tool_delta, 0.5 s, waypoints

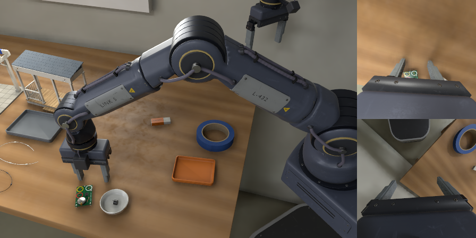R 258 472 886, 0 100 0, -86 0 -52, 110. L -233 662 526, 0 100 0, 100 0 -9, 60. Camera 676, -1 66 75, 100 1 0

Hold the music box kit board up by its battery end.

R500500500500500500500 L477496485500500488500
